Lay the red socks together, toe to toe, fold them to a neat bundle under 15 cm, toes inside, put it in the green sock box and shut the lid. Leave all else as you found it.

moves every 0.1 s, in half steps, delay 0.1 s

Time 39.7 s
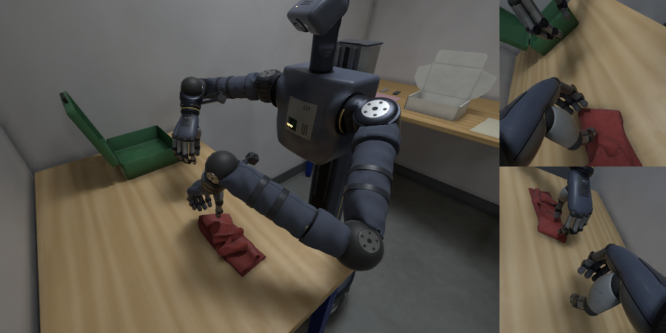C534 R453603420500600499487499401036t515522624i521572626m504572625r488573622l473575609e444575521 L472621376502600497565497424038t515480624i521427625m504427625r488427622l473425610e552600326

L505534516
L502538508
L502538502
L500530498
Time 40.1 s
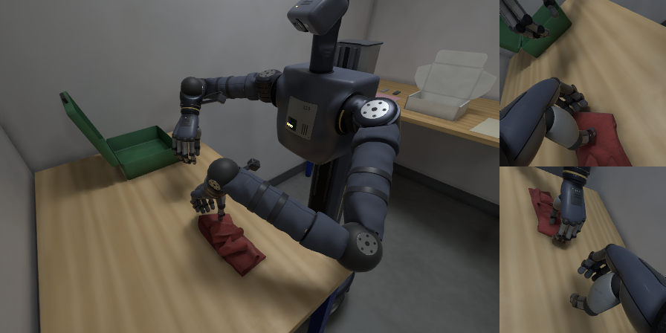C534 R453603420500600499487499401036t515522624i521572626m504572625r488573622l473575609e444575521 L473629379502600498562497422038t515480624i521427625m504427625r488427622l473425610e553603328

L500518498
hold
R500500500 L500506500t499500501m500500501
hold
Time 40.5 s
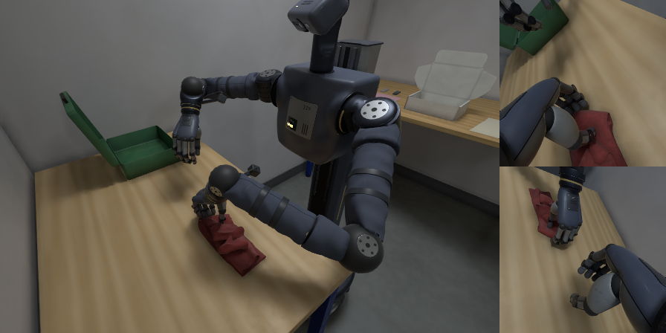C534 R453603420500600499487499401036t515522624i521572626m504572625r488573622l473575609e444575521 L473631379502600498562497422038t516480624i521427625m504427625r488427621l473425610e554604328

Lt499500501
hold
hold
Lt499495500i500504500m500505500r500504500l500502500
L502508496t499494500i500505500m500506500r500505500l500503500
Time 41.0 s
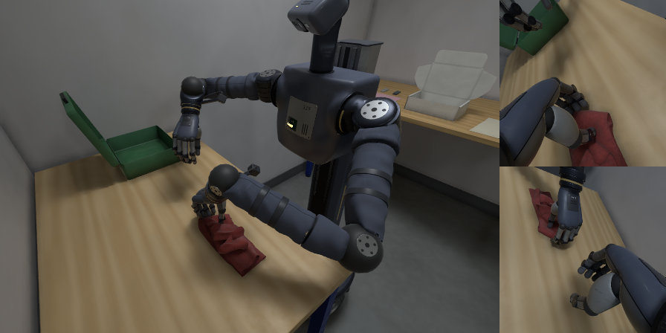C534 R453603420500600499487499401036t515522624i521572626m504572625r488573622l473575609e444575521 L473631379502600497562497422036t515479625i521428625m504428626r488428621l473425610e553604328

L504508494i500505500m500506500r500505500l500503500
L504510494t499493499i500505500m500506499r500505500l500503500
L504510494t499494499i500505500m500506499r500505500l500504500
L504508494t499494500i500505500m500506500r500505500l500504500
